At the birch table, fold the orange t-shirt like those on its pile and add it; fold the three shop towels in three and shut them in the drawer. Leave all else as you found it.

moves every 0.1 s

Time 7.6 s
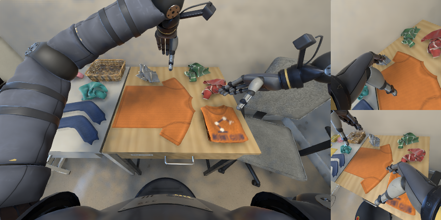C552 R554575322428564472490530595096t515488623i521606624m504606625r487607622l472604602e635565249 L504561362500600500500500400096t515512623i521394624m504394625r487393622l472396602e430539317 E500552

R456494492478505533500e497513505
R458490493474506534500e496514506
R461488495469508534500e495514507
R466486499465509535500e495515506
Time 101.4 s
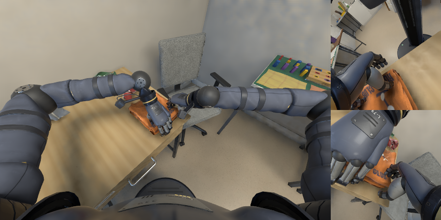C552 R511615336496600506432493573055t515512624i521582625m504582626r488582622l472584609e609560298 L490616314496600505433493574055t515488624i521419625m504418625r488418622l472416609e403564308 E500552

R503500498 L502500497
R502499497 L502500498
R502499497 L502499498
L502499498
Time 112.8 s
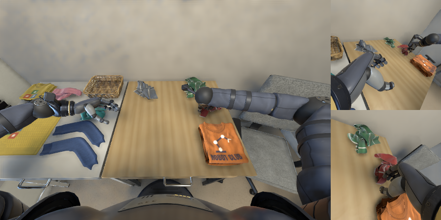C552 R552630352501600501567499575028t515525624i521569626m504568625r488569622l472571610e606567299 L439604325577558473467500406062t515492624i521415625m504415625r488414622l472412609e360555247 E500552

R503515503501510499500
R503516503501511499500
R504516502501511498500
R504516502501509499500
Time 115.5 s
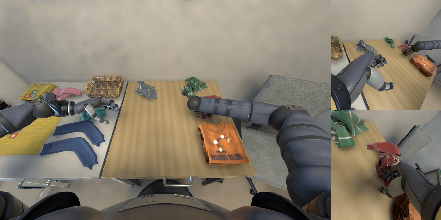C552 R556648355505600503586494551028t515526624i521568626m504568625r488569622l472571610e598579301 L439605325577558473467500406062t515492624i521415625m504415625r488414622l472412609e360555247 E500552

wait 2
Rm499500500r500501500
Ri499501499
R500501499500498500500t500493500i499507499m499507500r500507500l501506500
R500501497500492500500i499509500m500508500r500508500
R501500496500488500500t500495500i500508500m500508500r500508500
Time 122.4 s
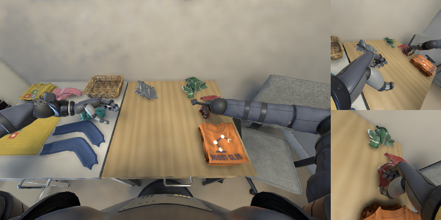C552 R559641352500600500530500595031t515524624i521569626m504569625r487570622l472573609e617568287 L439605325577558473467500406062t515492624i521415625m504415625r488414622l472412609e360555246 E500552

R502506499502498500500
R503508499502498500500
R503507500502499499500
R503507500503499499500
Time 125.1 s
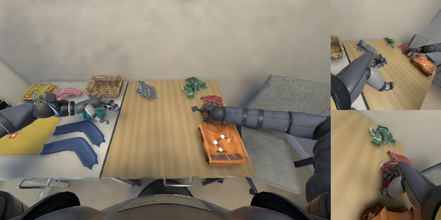C552 R560648352501600505526494596031t515524624i521570625m504570625r487570622l472573609e618572286 L439605325577558473467500406062t515492624i521415625m504415625r488414622l472412609e361555247 E500552

R501503502
R501503502t500504500i500497500m500496500r500494499l501495500
R502503502t500506500i500496500m500495500r500494499l501494500 L500500501
R502503503i500496500m500495500r500494500
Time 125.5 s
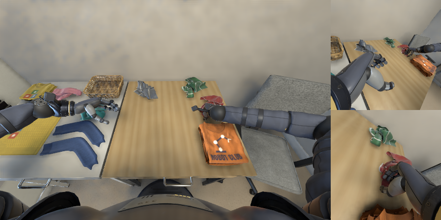C552 R561648353501600506526494596021t515529625i521565625m504565625r487563621l473566609e618572286 L439605325577558473467500406062t515492624i521415625m504415625r488414622l472412609e360555247 E500552

R502503503t500505500l500495500
R501503503t500505500i500497501m500496501r500495500l500495500
R501503502t500505500i500498501m500496501r500494500l500495500
R501503502t500505500i500497501m500496501l500495500
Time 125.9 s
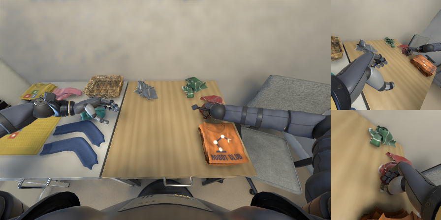C552 R561648355501600506526494596009t515535625i521559625m504559625r487556622l473560609e617572287 L439604325577558473467500406062t515492624i521415625m504415625r488414622l472412609e361555247 E500552

R501504503t500505500i500496500m500495500r500495500l500495500
R501504502t500505500i500496500m500495500r500494500l500495500
Rt500506499i500496500m500495500r500494500l500495500
Rt500507499i500497500m500495500l500494500
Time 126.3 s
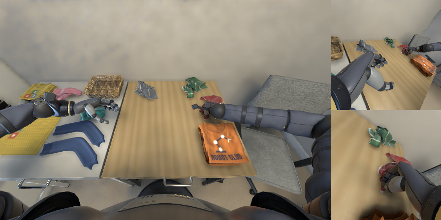C552 R561648356501600506526494596000t515541625i521553625m504553625r487549622l472553609e617572287 L439604325577558473467500406062t515492624i521415625m504415625r488414622l472412609e361555247 E500552

Ri500496500m500495500
Rt500505500i500496500m500499500
Rt500505499i500495499m500501500
Rt501508497m500498499
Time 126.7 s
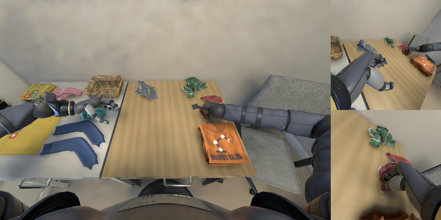C552 R561648356501600505526494596000t514542626i521551626m504551625r487547622l472549609e617572287 L439604325577558473467500406062t515492624i521415625m504415625r488414622l472412609e361556247 E500552

Rt503524491i499487495m501491498
Rt505537482i498480491m501488495
Rt506540479i497478489m501489494
hold
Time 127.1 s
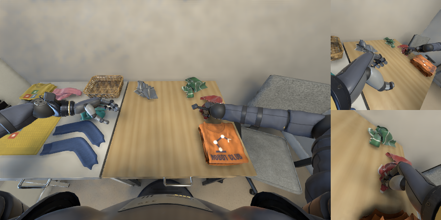C552 R561648355501600505526495596000t513548624i522550626m503547625r487547622l472549609e617572287 L439604325577558473467500406062t515492624i521415625m504415625r488414622l472412609e360556247 E500552

Ri497478489m502489495
hold
R500500500500500500500t505533482i496479490m500490495r500501500l500501500
Rt504515492i498492496m500501498r499508501l499507501
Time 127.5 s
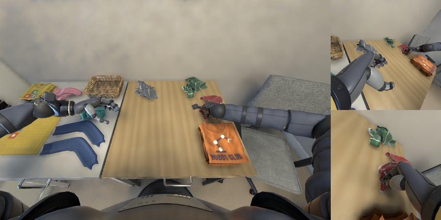C552 R561648355501600505526494596000t515548624i522552626m506547625r487548622l472549609e617571287 L439604325577558473467500406062t515492624i521415625m504415625r488414622l472412609e360555247 E500552

R500499500501500500500t501490500i499509500m499510499r499516501l500514501
R500497499t500478501i500515500m499517501r500518500l500523500
R500496499502500499500t501480501i500516499m499522502r501512499l501516499
R500496498t500484501i499512500m499514501r501509499
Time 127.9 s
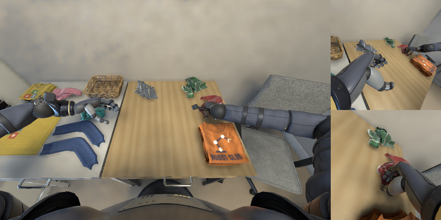C552 R561647355502600508526492596023t516530625i522567626m504567626r487566622l472571610e618571286 L439604325577558473467500406062t515492624i521415625m504415625r488414622l472412609e360555247 E500552

R500497497502500499500i499504500
R500498497502499500500r500503500
R499499497502498500500
R499499496502499499500
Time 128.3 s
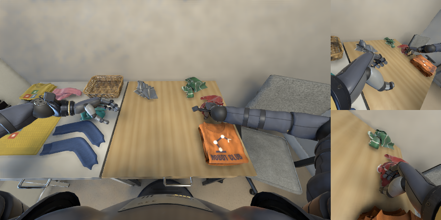C552 R561646353503599511524489596030t515525625i521569626m504570626r488570622l473572609e618571285 L439604325577558473467500406062t515492624i521415625m504415625r488414622l472412609e360555247 E500552

R500499495502499499500
R500500495502499500500
R499500496501499500500
hold
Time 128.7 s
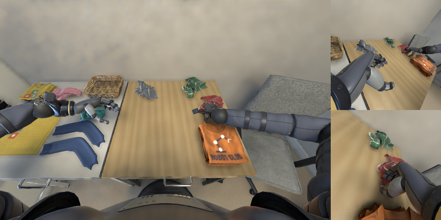C552 R561645352503599513523487596030t515525625i521569626m504570626r488570622l473572609e619572284 L439604325577558473467500406062t515492624i521415625m504415625r488414622l472412609e360555247 E500552

hold
R500500500
R500503500
R500507500
R500509500
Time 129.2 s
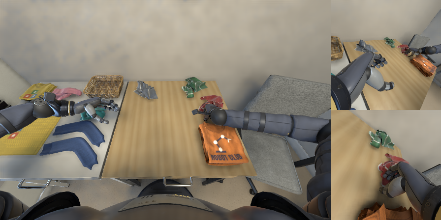C552 R561648352503599513523487596030t515525625i521569626m504570626r488570622l473572609e619573284 L439604325577558473467500406062t515492624i521415625m504415625r488414622l472412609e360555247 E500552

R500509501
R500507501
R501507500500500500500m501499500
R501505500t501499500
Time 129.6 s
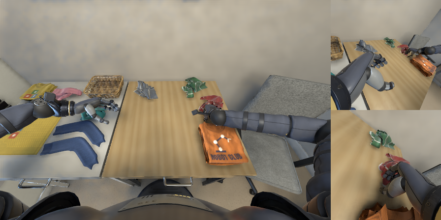C552 R561648353503599513523487596029t514525624i521569626m504570625r488570622l473572609e619573284 L439604325577558473467500406062t515492624i521415625m504415625r488414622l472412609e361556247 E500552

hold
R501504500
hold
R501503499
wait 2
R500503500t500501500i500495499m499497499r500498500l500498500
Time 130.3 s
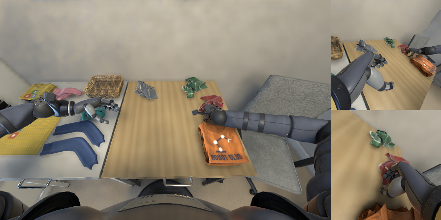C552 R561648352503599513523487596030t515525624i521569626m505569625r488570622l473572609e619573284 L439604325577558473467500406062t515492624i521415625m504415625r488414622l472412609e360555247 E500552

R501503501t500504500i500493499m499495499r500495500l500495500
R501503502i500494500m500495500
R502503503t500505500i500496500m500496500r500495500l500495500
R502503504t500505500i500496500m500496500r500495500l500495500
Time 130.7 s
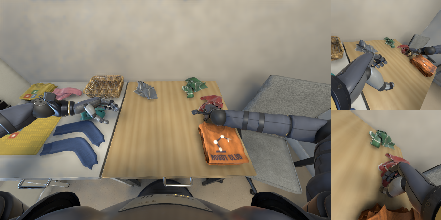C552 R561648353503599513523487596021t515527624i521562625m504564625r488565622l472567609e619573284 L439604325577558473467500406062t515492624i521415625m504415625r488414622l472412609e361555247 E500552

R502503504i500495500m500495500r500495500l500495500
R502503504t500505500i500495500r500495500l500495500
R502502504t500505500i500495500m500496500r500495500l500494500
R502502503t500505500i500495500m500496500r500495500l500494500
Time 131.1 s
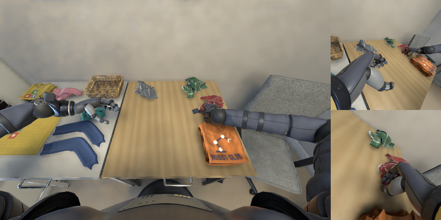C552 R562648354503599513523487596010t515532624i521556625m504558625r488558622l472560609e619573284 L439604325577558473467500406062t515492624i521415625m504415625r488414622l472412609e361555247 E500552

R502502503t500505500i500495500m500496501r500495500l500494500
R502503503t500505500i500495500m500496501r500495500l500494500
R501503502t500505500i500495499m500496500r500495500l500494500
R501503501t500505500i500495499m500495500r500495500l501495500
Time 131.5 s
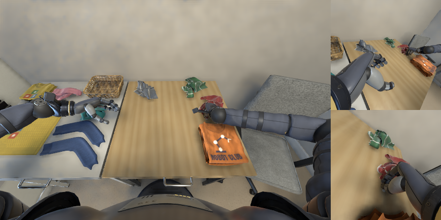C552 R562648355503599513523486596000t515537625i521550625m504553625r487552622l472552610e618573285 L439604325577558473467500406062t515492624i521415625m504415625r488414622l472412609e361555247 E500552

Rt500506500m500495500r500495500
R501504500t500507499m500495500
Rt500508499
Rt500509498i500498499m500499499
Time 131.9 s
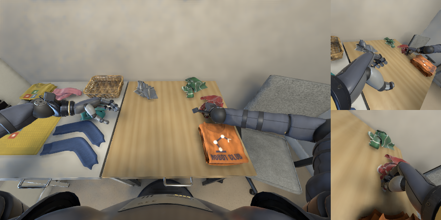C552 R562648356503599513523486596000t515540626i521550625m504548625r487547622l473549610e618573285 L439604325577558473467500406062t515492624i521415625m504415625r488414622l472412609e361556247 E500552

Rt502521492i499490496m501496498
Rt504534483i498482492m501492495
Rt506538478i497478489m501490494
hold
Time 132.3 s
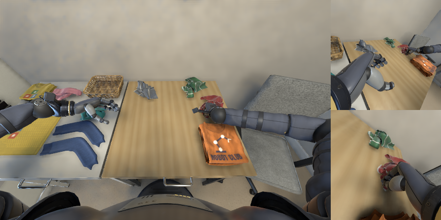C552 R562649356503599513523486596000t514546624i521550626m504547624r487547622l473549610e618573285 L439604325577558473467500406062t515492624i521415625m504415625r488414622l472412609e360555247 E500552

Rt506534480
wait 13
R500498500
R500495500500499500500
R500491500m501490495
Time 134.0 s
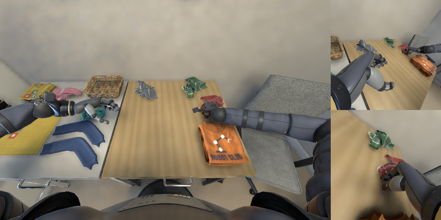C552 R562647355503599513522486597000t514547623i521550626m504547624r487547622l473549610e618573284 L439605325577558473467500406062t515492624i521415625m504415625r488414622l472412609e360555246 E500552

R499487501500499500500
R499484501500498500500
R499484501500498500500
R499488501
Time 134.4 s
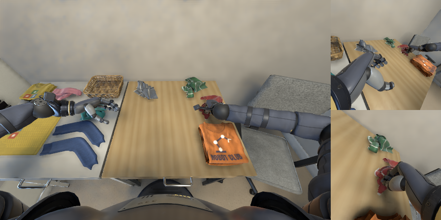C552 R562641356503599514520486597000t514547623i522551626m505547625r487547622l473549610e620570283 L439604325577558473467500406062t515492624i521415625m504415625r488414622l472412609e360555247 E500552

R500491501500499500500
Rt501496501i500500499m499503501r500504500l500504500
R500499500i500501500m499504501
Rt500499499i500499499m499503500
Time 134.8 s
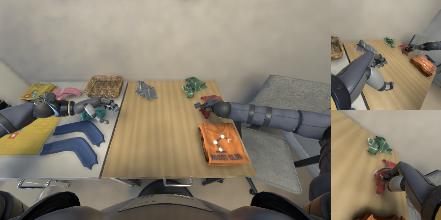C552 R562639356503599514519486597000t515544624i522553626m504549625r488550622l473552609e620569283 L439604325577558473467500406062t515492624i521415625m504415625r488414622l472412609e360555247 E500552

Rt500504498i500496499m499501500
Rt500502498i500497499
R500500500500499500500t500502499
R500499499499496500500t500494501i501505501m500507501r500507501l499506501
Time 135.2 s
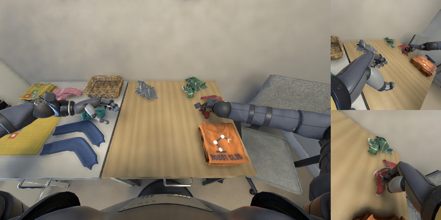C552 R561639356502599513518486597000t514543623i522552626m503550625r487551622l473553610e620569283 L439604325577558473467500406062t515492624i521415625m504415625r488414622l472412609e360555247 E500552

R501497499499492500500t500483501i500516501m500513501r500514501l499512501
R502495499499487499500t500476501i501519501m500522501r500518500l500517500
R503495498499484499500t500481500i499518499m501515499r500512499
R502495498499483500500i499510499m501511499r500509499l501508499e508488491
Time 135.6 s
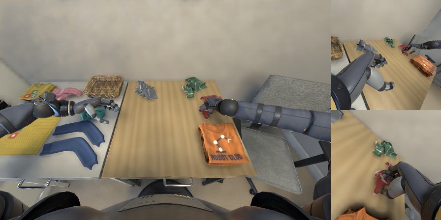C552 R562637355501599512497488599036t514521624i522572626m503571626r487569622l472570610e623566280 L439604325577558473467500406062t515492624i521415625m504415625r488414622l472412609e360555247 E500552

R502497498498483500500r500506500l500507499e507486493
R502497499498483500500r500505500
R502497499498483500500t501500500i499499499l500504500
R502497499499483500500
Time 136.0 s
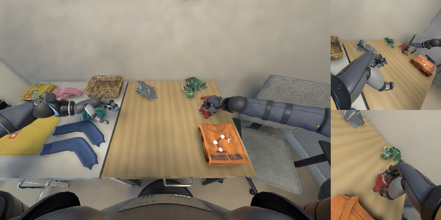C552 R563636355499600509471491595040t514519624i521574625m504574625r487575622l472576609e626561277 L439605325577558473467500406062t515492624i521415625m504415625r488414622l472412609e360555246 E500552

R502498499499482500500
R502499498498482500500
R501499499498483500500
R501499499499483499500
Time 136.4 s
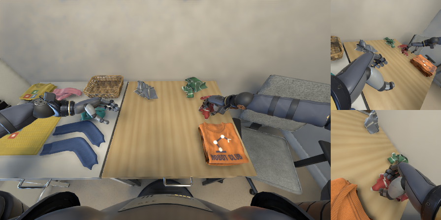C552 R563635354497600506447493584040t515519624i521574625m504574625r487575622l472577609e627556277 L439605325577558473467500406062t515492624i521415625m504415625r488414622l472412609e360555247 E500552

R502500499499482499500
R502501499499482499500
R501501500499483499500
R500503499499483498500
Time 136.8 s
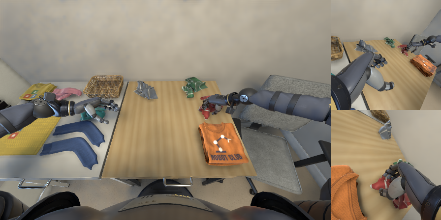C552 R564636354497600504426495567040t515519624i521574625m504574625r487575622l472577609e626554279 L439605325577558473467500406062t515492624i521415625m504415625r488414622l472412609e360555247 E500552

R500504499499482498500
R501504499499482499500
R501504499499482499500e495507507
R501504499499482499500
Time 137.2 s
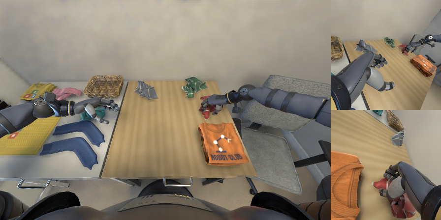C552 R564637354498600502411498545040t515519624i521574625m504574625r487575622l472577609e624558281 L439604325577558473467500406062t515492624i521415625m504415625r488414622l472412609e360555247 E500552

R500504499499483499500
R499505499499483499500
R500506500499484498500
R500512500499488499500
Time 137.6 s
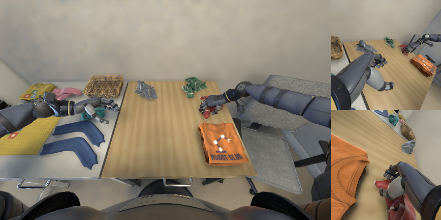C552 R564640353500600500402500521040t515519624i521574625m504574625r487575622l472577609e620561285 L439604325577558473467500406062t515492624i521415625m504415625r488414622l472412609e360555246 E500552

R500516500500493499500
R501515500500497499500
R501510500500499500500
R500506499
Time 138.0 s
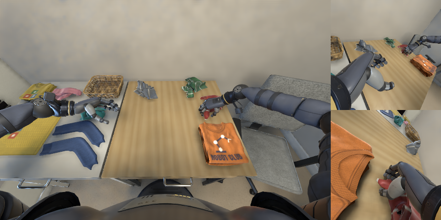C552 R564646353500600500401500516040t515519624i521574625m504574625r487575622l472577609e618565287 L439604325577558473467500406062t515492624i521415625m504415625r488414622l472412609e360555246 E500552

hold
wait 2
R500502500
R500505500
R501508500
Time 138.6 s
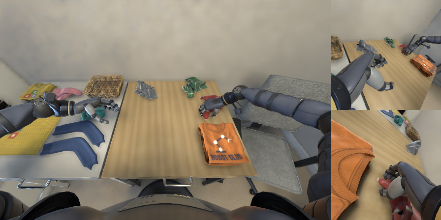C552 R564647353500600500401500517040t515519624i521574625m504574625r487575622l472577609e618566287 L439604325577558473467500406062t515492624i521415625m504415625r488414622l472412609e360555247 E500552

R501508501
R500507501
R500504500
R500503499i500501501
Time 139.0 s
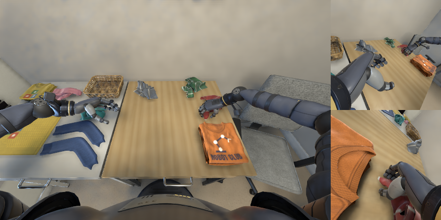C552 R565649354500600500401500517040t515519624i521573625m504573625r487575622l472577609e617567288 L439604325577558473467500406062t515492624i521415625m504415625r488414622l472412609e361555247 E500552

Rt500501501
hold
R501504499
Rt500501500i500502500
hold
Ri500502500
hold
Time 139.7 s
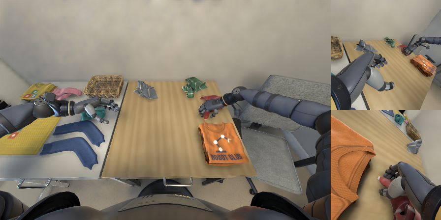C552 R565649354500600500401500517039t515520625i521574625m504574625r487575622l472577609e617567288 L439604325577558473467500406062t515492624i521415625m504415625r488414622l472412609e360555247 E500552

Rt500502500m500499500r500499500
Rt500506500i500496500m500495500r500495500l500496500
R500504500
Ri500495500m500495500r500495500l500496500
Rt500507499i500495500m500495500r500495500l500495500
